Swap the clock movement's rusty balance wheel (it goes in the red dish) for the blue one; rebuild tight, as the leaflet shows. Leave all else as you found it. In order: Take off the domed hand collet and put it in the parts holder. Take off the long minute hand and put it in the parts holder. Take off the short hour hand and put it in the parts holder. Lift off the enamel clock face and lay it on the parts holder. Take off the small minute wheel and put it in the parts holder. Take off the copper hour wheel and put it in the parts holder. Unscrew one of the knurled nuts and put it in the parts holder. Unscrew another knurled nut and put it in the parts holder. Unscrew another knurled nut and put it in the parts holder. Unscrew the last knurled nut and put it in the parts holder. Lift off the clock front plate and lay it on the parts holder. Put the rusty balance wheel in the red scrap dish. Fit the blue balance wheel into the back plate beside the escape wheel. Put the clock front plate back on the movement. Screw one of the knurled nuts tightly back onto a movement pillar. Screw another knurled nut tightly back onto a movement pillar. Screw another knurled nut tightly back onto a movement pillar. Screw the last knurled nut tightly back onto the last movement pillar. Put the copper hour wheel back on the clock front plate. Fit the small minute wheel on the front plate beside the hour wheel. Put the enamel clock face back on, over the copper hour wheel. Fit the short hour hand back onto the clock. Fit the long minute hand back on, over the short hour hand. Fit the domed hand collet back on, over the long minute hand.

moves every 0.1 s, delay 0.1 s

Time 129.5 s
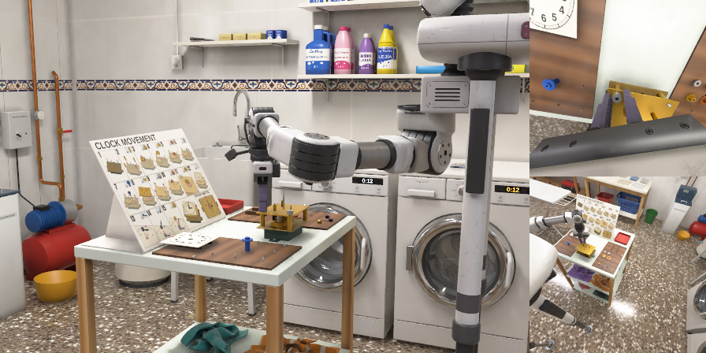C509 R501585632500600501520499598021e527537546

R500499500500562500500
R500500500500558500479
R500500500500538500500
hold
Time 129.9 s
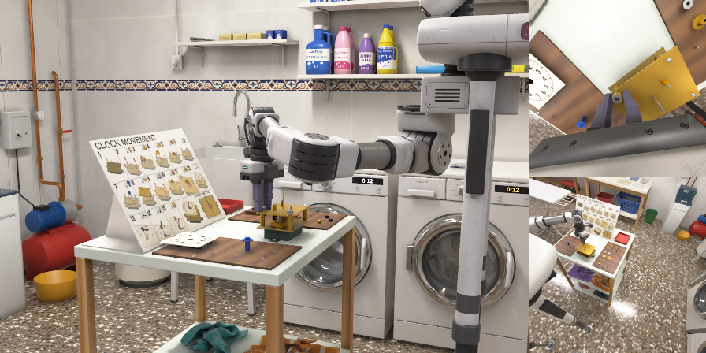C509 R501584632500600501586500551021e526540547

R500500500
R500500500500500500500
hold
hold
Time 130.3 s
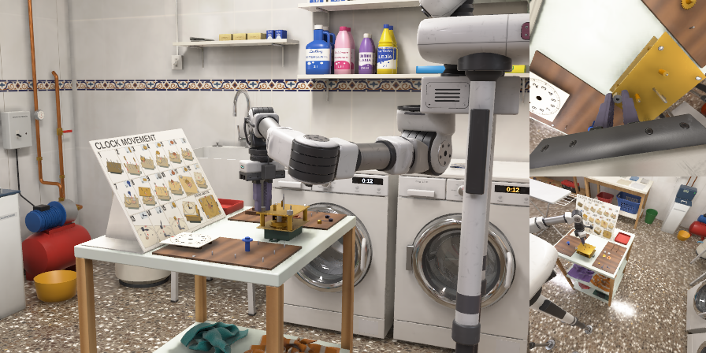C509 R500584632500600501589500546015e526540547

hold
R501500500500475500500
R501500500500451500500
R501500500500439500500
R501500500500438500500
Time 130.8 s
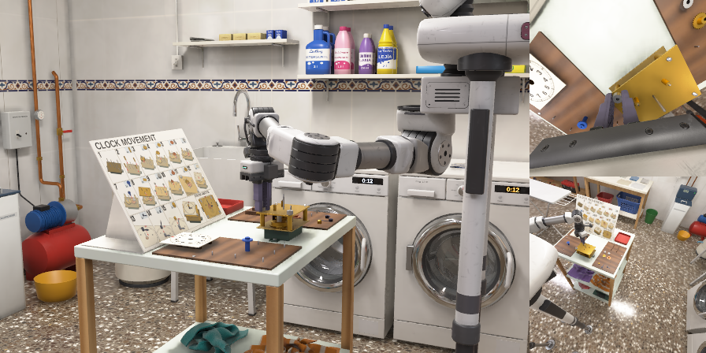C509 R500584632500600501561500579015e527538546

R501500500500437500500
R501500500500437500500
R501500500500437500500
R500500500500437500500
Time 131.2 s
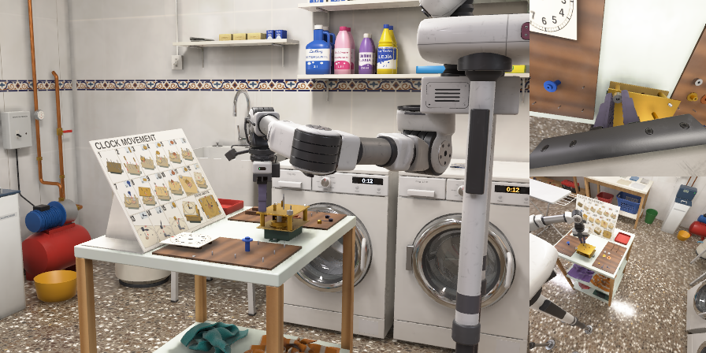C509 R500584632499600500478499598015e527533546

R500500500500437500500
R500500500500437500500
R500500500500438500500
R500500500501438500500
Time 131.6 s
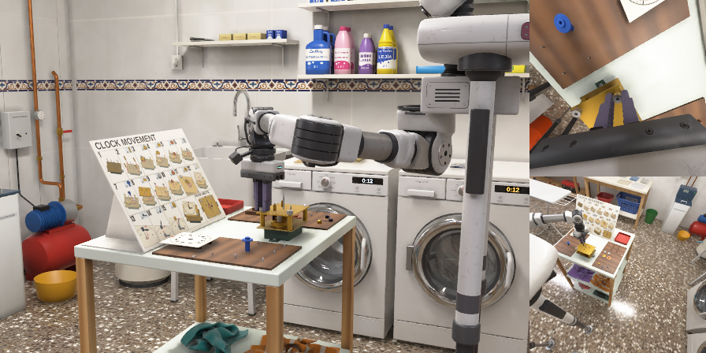C509 R501584632500600500410500544015e528528546

R500500500501438500500
R500500500500438500500
R500500500500438500500
R500500500500438500500
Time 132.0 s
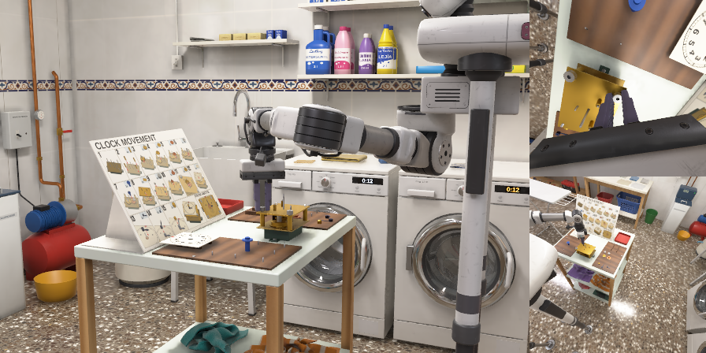C509 R501584632500600501408500460015e529522546

R500500500500438500500
R500499500500438500500e503486502
R500499500500437500500
R500499500500437500500
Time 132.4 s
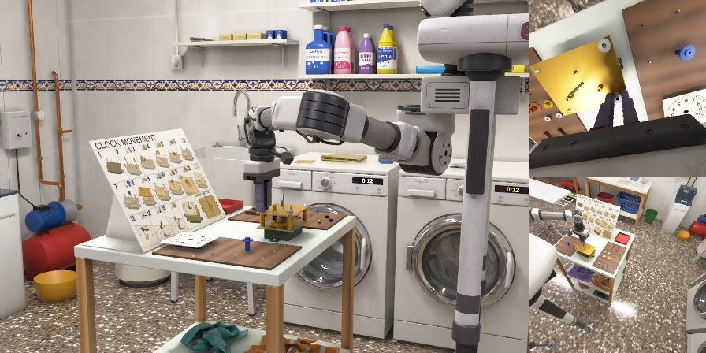C509 R501584632500600501473501404015e531516547

R500499500500438500500e500498501
R500499500500438500500
R500499500500438500500e501496501
R500499500500438500500e499502500
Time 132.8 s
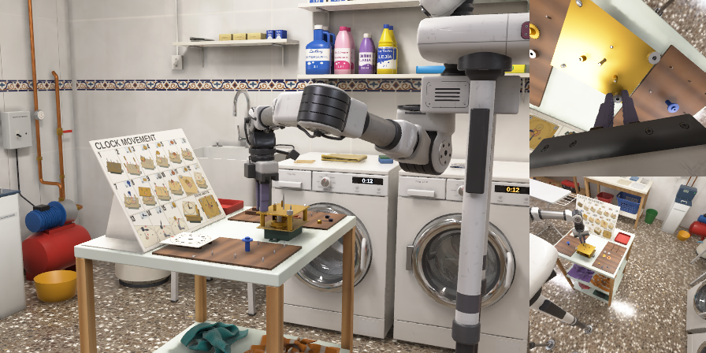C509 R501584632500600501557500418015e531513548

R500499500500438500500
R500499500500442500510e502492502
R500499500500462500507
R500499500500488500500
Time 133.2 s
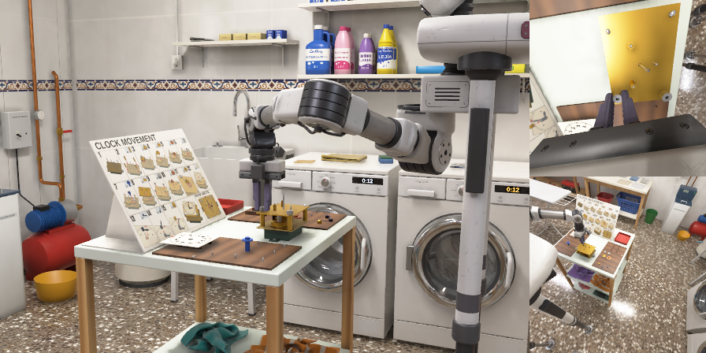C509 R501584632500600500599500486015e532512548

R500500500500521500500
R500501500500547500500
R500501500500560500500
R500500500500562500500
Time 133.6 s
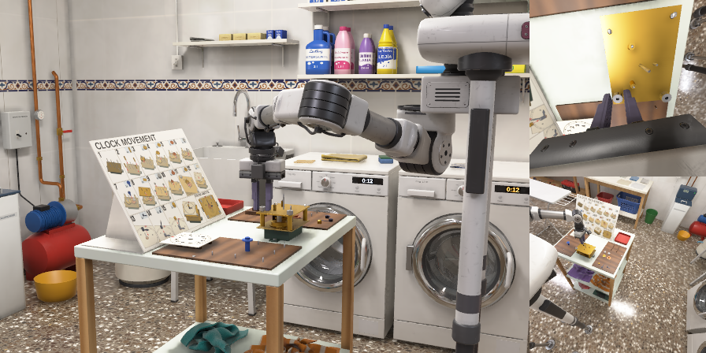C509 R501584632500600501587500451022e531516547

R501500500500562500500e496519496
R500500500500562500500
R500501500500562500500
R500500500500562500500
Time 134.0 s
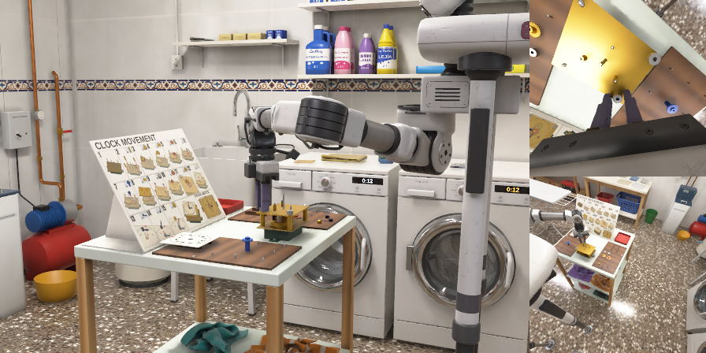C509 R501584632500600501518501402022e529523546

R500500500500562500500
R500500500500562500500
R500500501500562500500e496516501
R500500500500563500500
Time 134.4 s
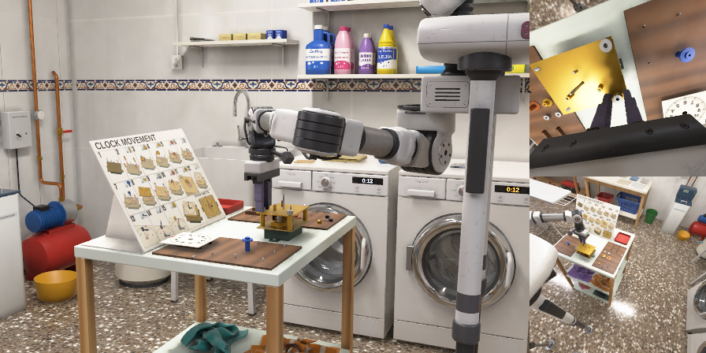C509 R501584632500600501436501423022e528528546

R500501500500563500500
R501500500500562500500
R501500501500562500500
R500500500500562500500
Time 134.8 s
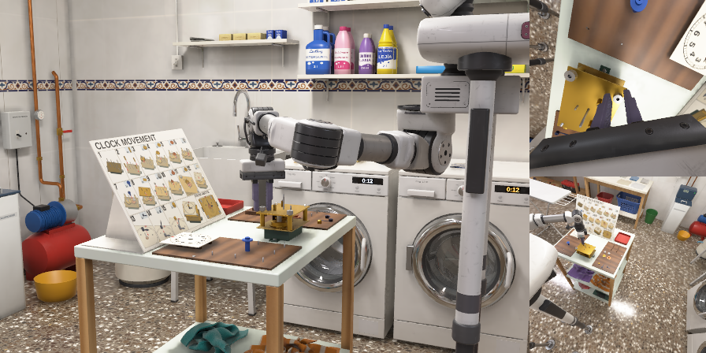C509 R501584632500600501401500512022e527533546

R500501500500562500500
R500500500500562500500
R500500500500562500500e498513501
R500500500500562500500
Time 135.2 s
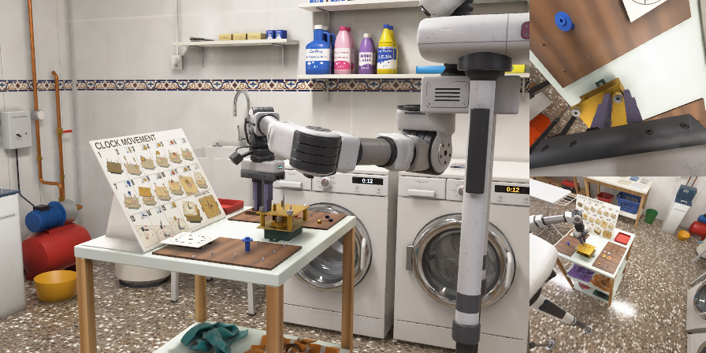C509 R501584632500600501437499577022e527537546

R500500500500562500500
R500500500500562500500e501491500
R500500500500562500500
R500500500500562500500
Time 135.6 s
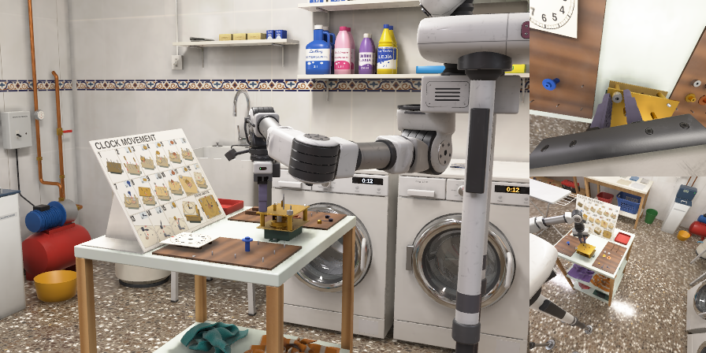C509 R501584632500600501519499598022e527537546

R500500500500563500500
R500500500500559500478
R500500500500538500500
R500500500500515500500
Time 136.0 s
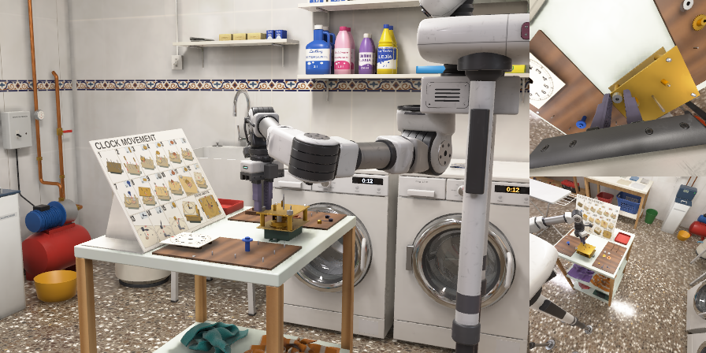C509 R501584632500600501586499552022e526540547

hold
hold
hold
hold
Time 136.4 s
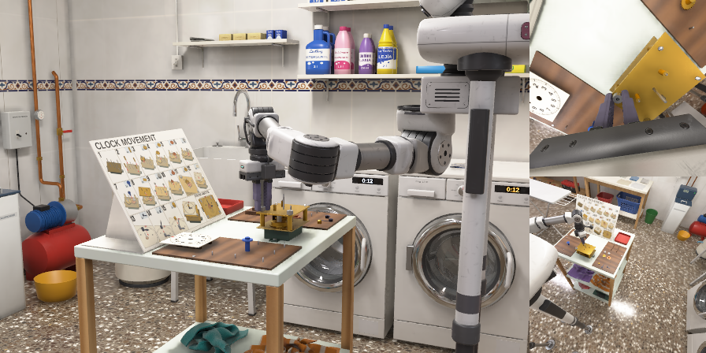C509 R500584632500600501588500547015e526540547

hold
R501500500500475500500
R501500500500451500500
R501500500500439500500
R501500500500437500500
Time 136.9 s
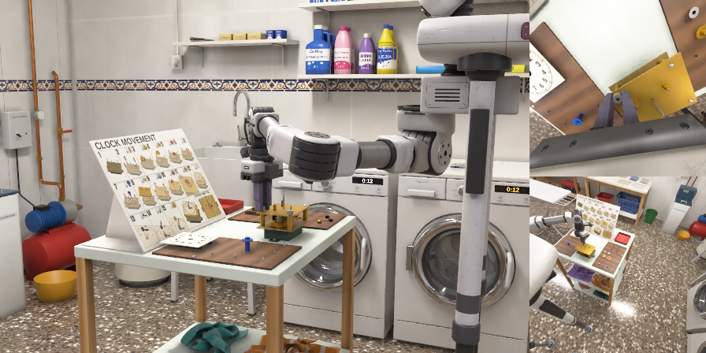C509 R500584632500600501543499590015e527537546

R501500500500437500500
R501500500500437500500
R501500500500437500500
R501500500500437500500
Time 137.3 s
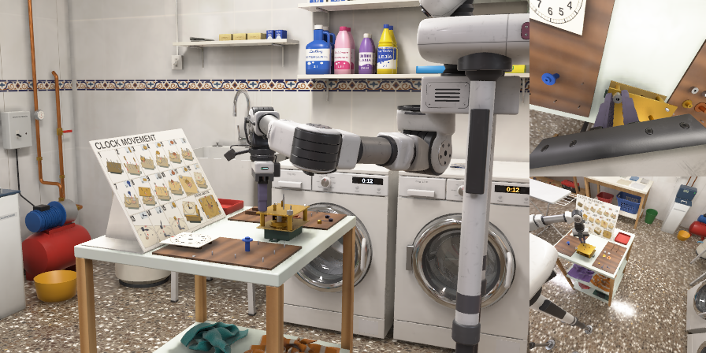C509 R500584632499600500467499594015e527533546

R501500500500437500500
R501500500500438500500
R501500500500438500500
R501500500501437500500
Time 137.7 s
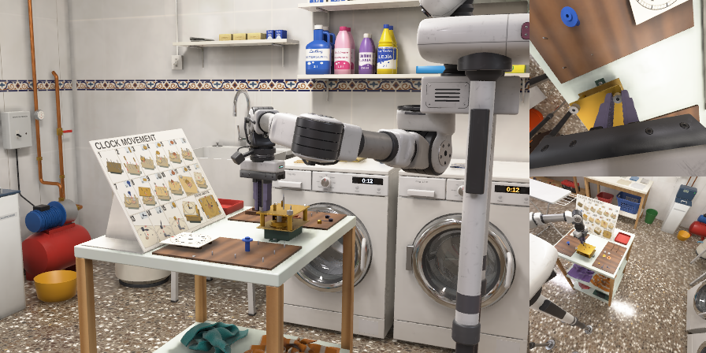C509 R500584632500600500403500525015e528528546

R500500500501437500500
R500500500500437500500
R500500500500437500500
R500499500500438500500
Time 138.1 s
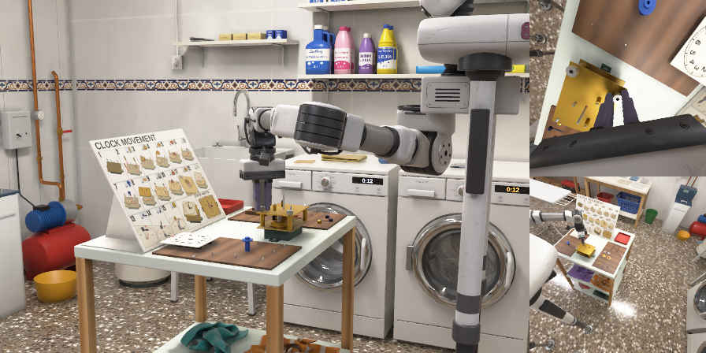C509 R501584632500600500414500449015e529522547

R500499500500438500500
R500499500500438500500
R500499500500438500500e504485501
R500499500500438500500
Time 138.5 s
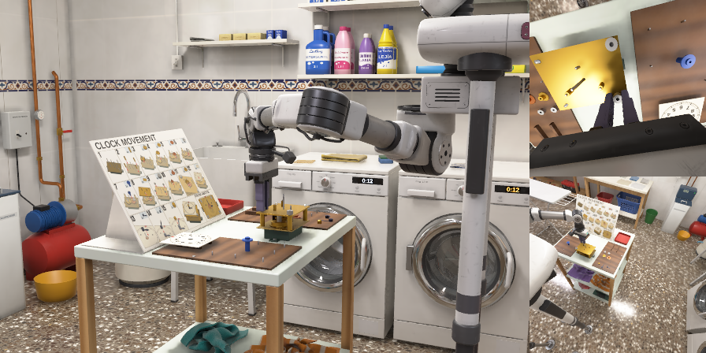C509 R501584632500600501484501401015e531515548

R500499500500438500500e500499500
R500499500500438500500e500501499
R500499500500437500500e500502499
R500499500500437500500e500502499
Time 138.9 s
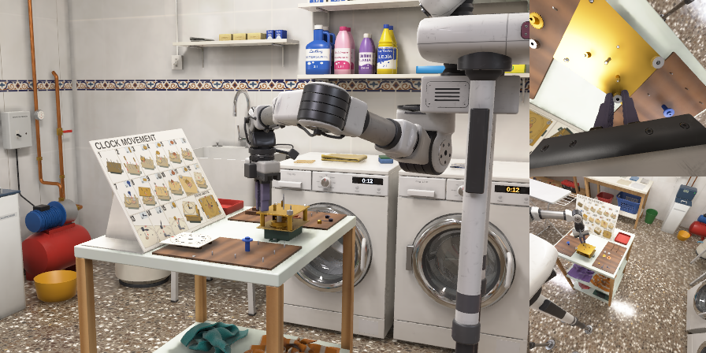C509 R501584632500600501566500425015e531514548

R500499500500438500500
R500499500500442500510
R500499500500462500506
R500499500500488500500
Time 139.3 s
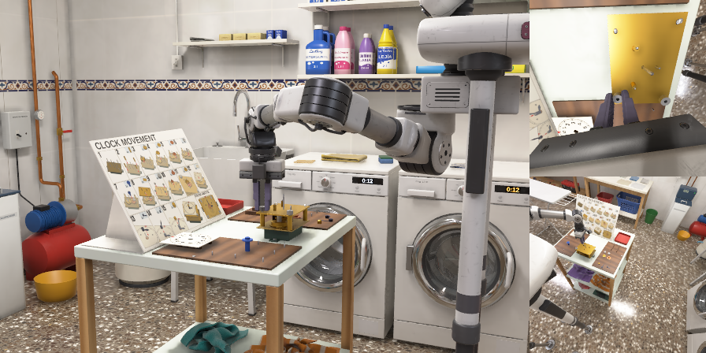C509 R501584632500600501600500490015e532511549

R500499500500521500500e497510498
R500499500500547500500
R500500500500560500500
R500501500500562500500
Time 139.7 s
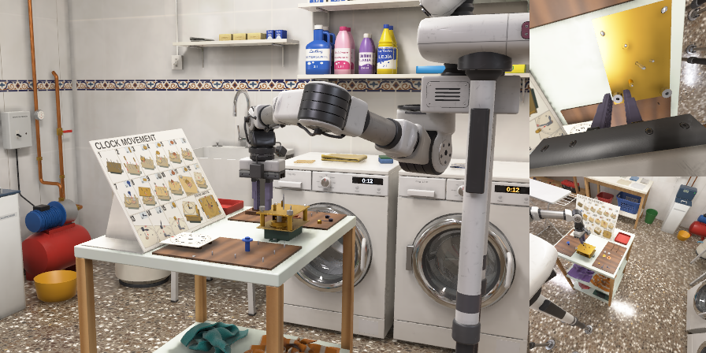C509 R501584632500600501582500442021e531516547

R500501500500562500500
R500500500500562500500
R500500500500562500500
R501500500500562500500e496518499
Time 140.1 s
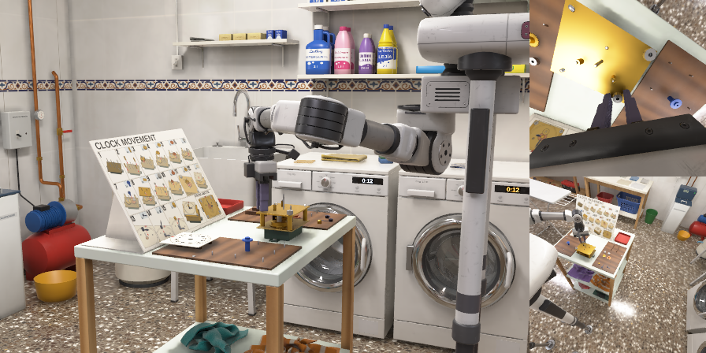C509 R501584632500600501508501400021e529522547

R500500500500563500500
R500501500500563500500
R500501500500562500500
R501500500500562500500
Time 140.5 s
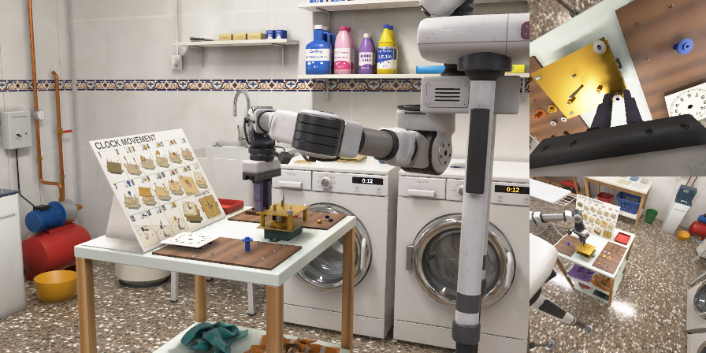C509 R501584632500600500428501431021e528528546

R500500500500562500500
R500500500500562500500
R500500501500562500500
R500500500500562500500e498513500
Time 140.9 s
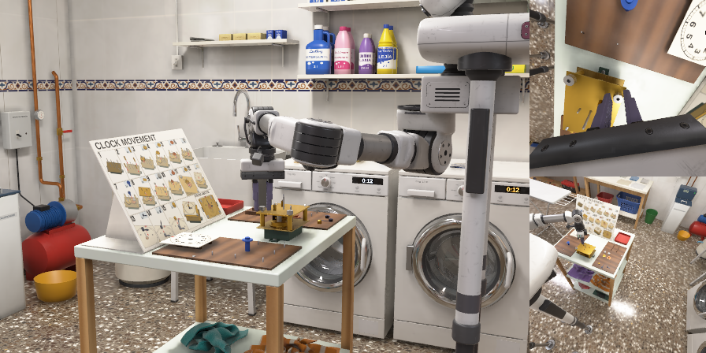C509 R501584632500600500401500511021e527533546

R500500500500562500500
R500501500500562500500
R500500500500563500500
R500500500500563500500
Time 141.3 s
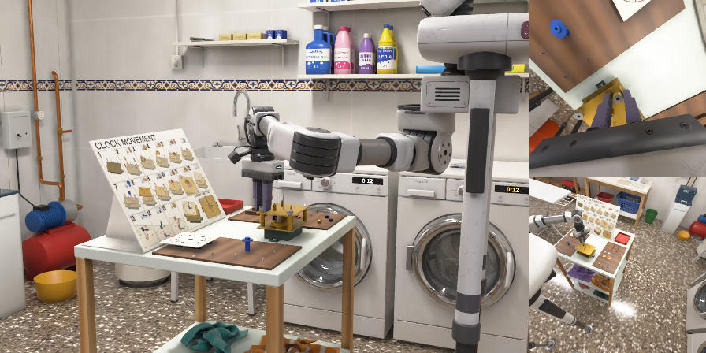C509 R501584632500600501445499584021e527537546

R500500500500562500500
R500500500500562500500e500496501
R500500500500562500500
R500500500500562500500
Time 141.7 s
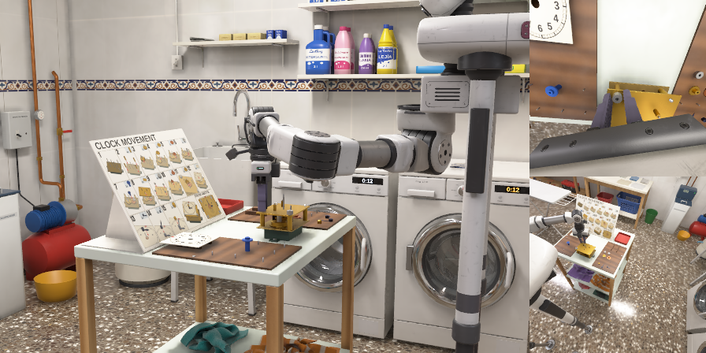C509 R501584632500600501540499592021e527537546

R500500500500562500500
R500500500500558500479
R500500500500538500500
hold
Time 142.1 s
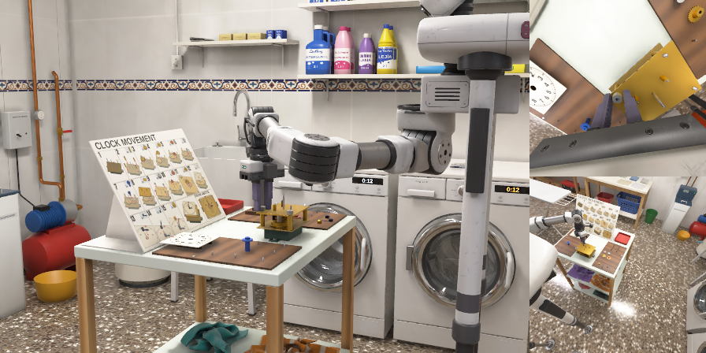C509 R501584632500600501587499549021e526540546

hold
hold
R501500500500500500500
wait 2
R501500500500476500500
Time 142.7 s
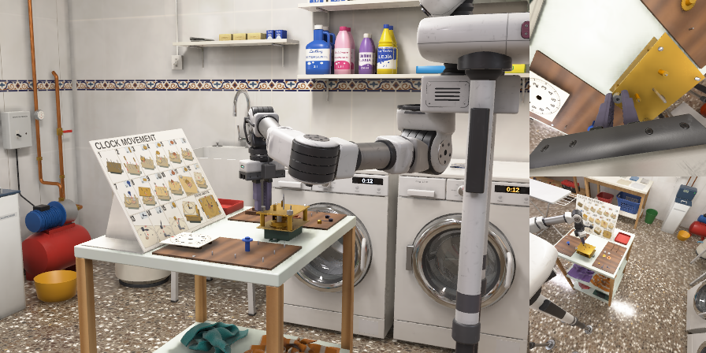C509 R500584632500600501588500547015e526540546

R501500500500451500500
R501500500500438500500
R501500500500437500500
R501500500500437500500
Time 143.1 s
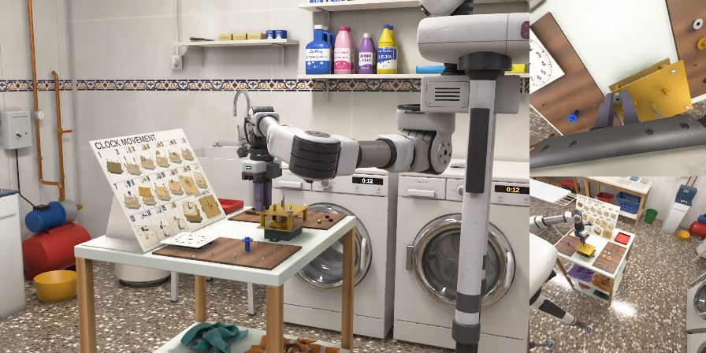C509 R500584632499600501542499591015e527537546

R501500500500437499500
R501500500500437499500
R501500500500437500500
R501500500500438500500
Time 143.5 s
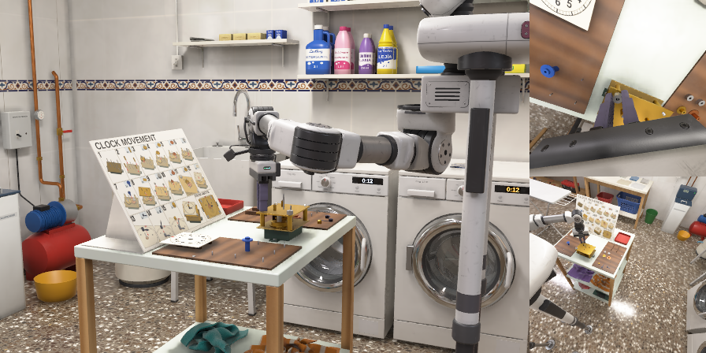C509 R500584632500600501456499590015e527532546

R501500500500438500500
R501500500500437500500
R501500500500437500500
R500500500500438500500
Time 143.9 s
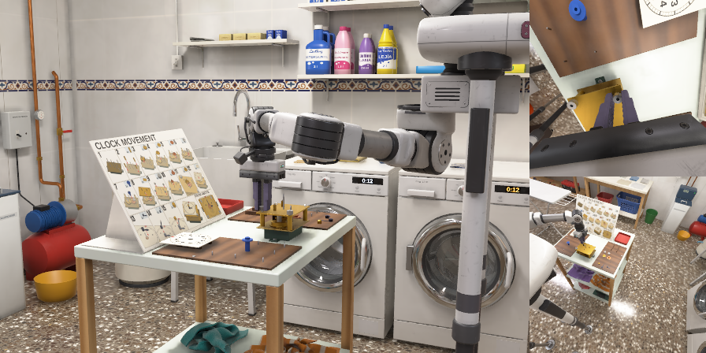C509 R500584632500600500403500523015e528527546

R500500500500438500500
R500500500500438500500
R500500500500438500500
R500499500501437500500
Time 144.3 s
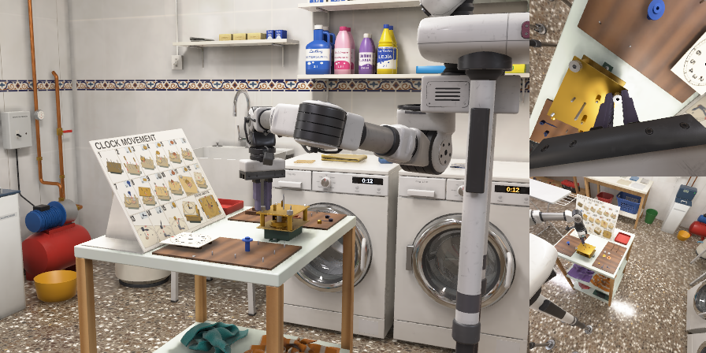C509 R501584632500600500427500432015e530520547

R500499500500437500500
R500499500500438500500
R500499500500438500500e503487503
R500499500500438500500e501499500
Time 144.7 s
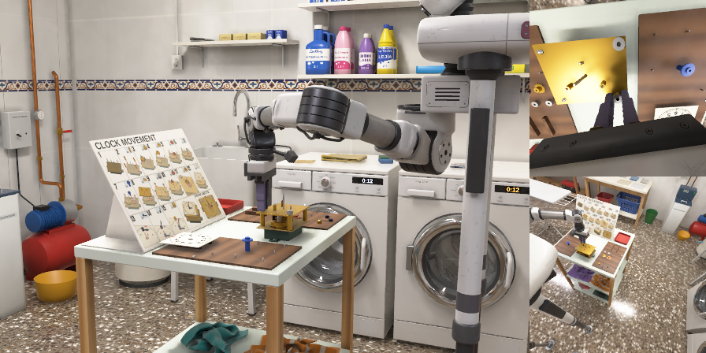C509 R501584632500600501495501400015e531514548

R500499500500438500500
R500499500500438500500e499503500
R500499500500438500500e499502500
R500499500500438500500
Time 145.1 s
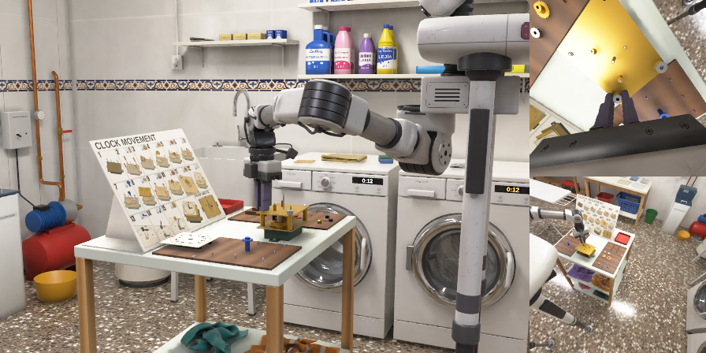C509 R501584632500600501574500433015e531515547

R500499500500441500510
R500499500500462500507e503490503
R500499500500488500500
R500499500500521500500
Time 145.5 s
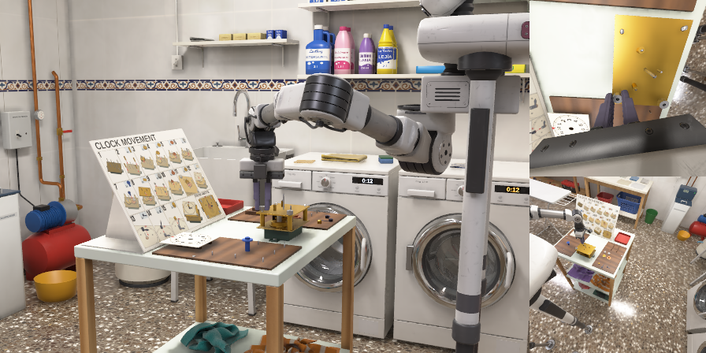C509 R501584632500600501600500492015e532511548

R500499500500546500500
R500500500500558500500
R500501500499561500500
R500501500500561500500e495519497
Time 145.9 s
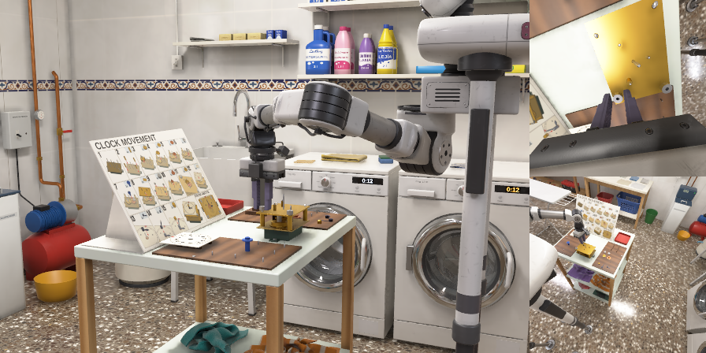C509 R501584632500600501576500435022e531516547

R500500500500561500500
R500501500500560500500
R500500500500561500500
R501500500500561500500
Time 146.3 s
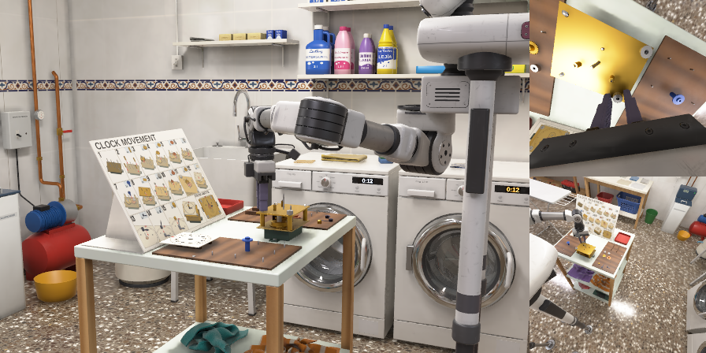C509 R501584632500600501501501400022e529523546

R500500500500561500500
R500501500500561500500e497517498
R500500500500561500500
R500500500500561500500
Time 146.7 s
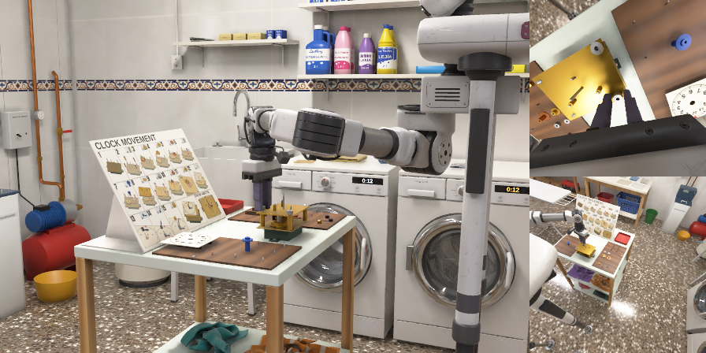C509 R501584632500600501418501443022e528529546

R500500500500560500500
R501501501500560500500
R500500500500561500500
R500500500500561500500
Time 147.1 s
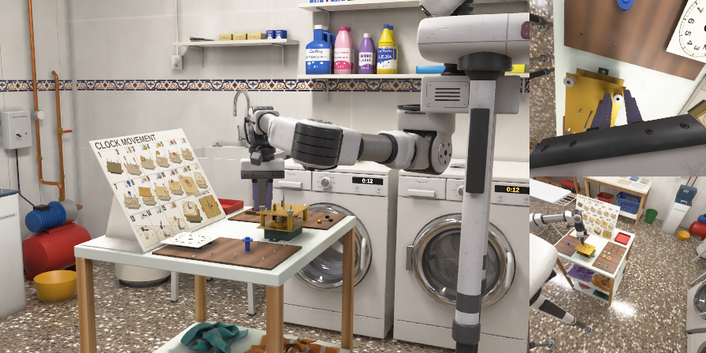C509 R501584632500600501401500514022e527533546

R500500500500561500500e498513501
R500500500500561500500
R500500500500561500500
R500500500500561500500
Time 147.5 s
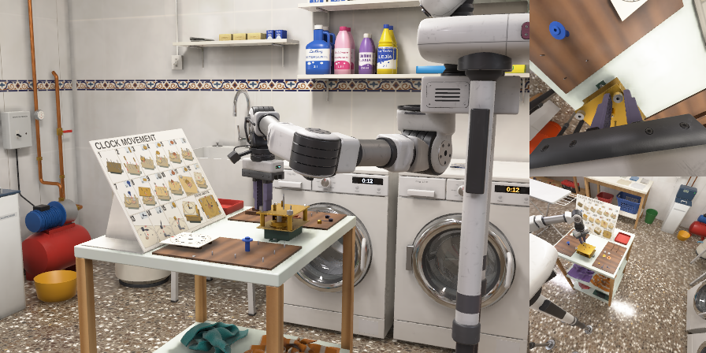C509 R501584632500600501447499585022e527538546

R500500500500561500500e500496501
R500500500500560500500e501490500
R500500500500556500478
R500500500500537500500
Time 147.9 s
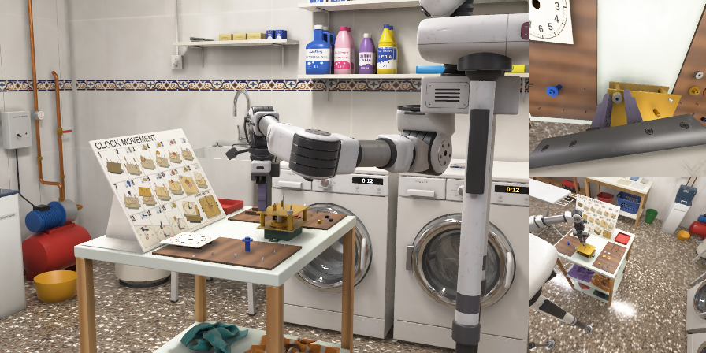C509 R501584632500600501529499596022e527537546

hold
R500500500
R501500500500500500500
hold
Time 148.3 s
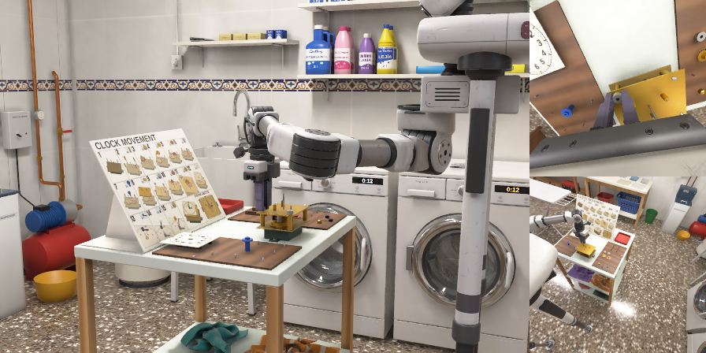C509 R500584632500600501549499587015e527537546

hold
hold
R501500500500476500500
R501500500500452500500
R501500500500440500500
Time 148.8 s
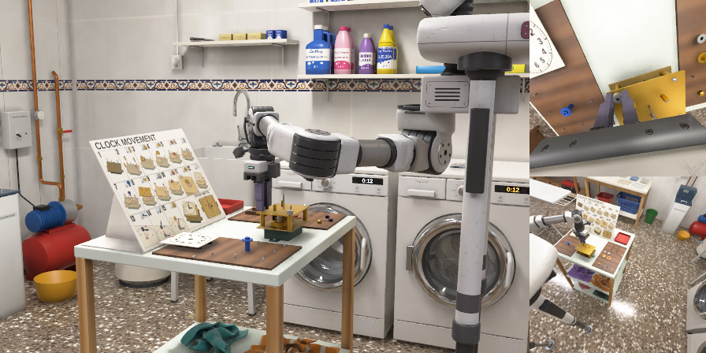C509 R500584632500600501530499595015e527536546

R500500500500440500500
R500500500500439500500
R500500500500439500500
R500500500500439500500
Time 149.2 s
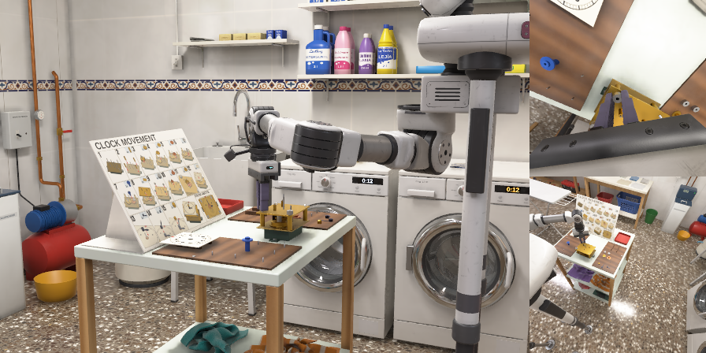C509 R501584632500600501447499585014e528531546

R500500500500439500500
R500500500500439500500
R500500499500439500500
R500500499500439500500
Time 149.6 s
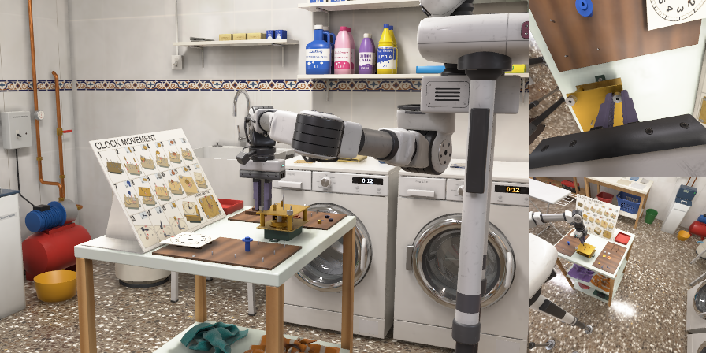C509 R501584632500600500401500516014e528526546

R500500499500439500500
R500499499500440500500
R500499499500439500500
R501499499500439500500
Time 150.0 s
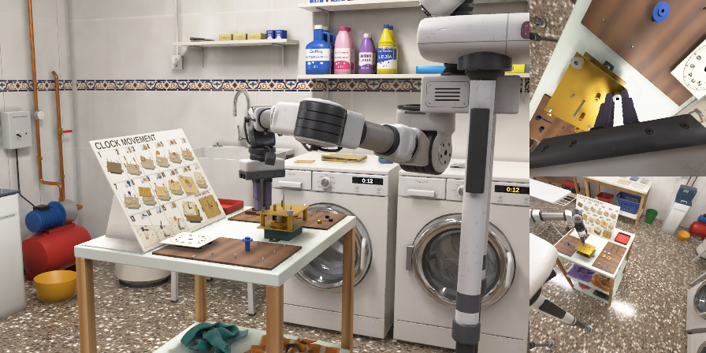C509 R500584632500600501423500436014e530519547

R501499499500439500500
R500500500500440500500
R500500500500439500500e501495501
R500499500500439500500e500503498
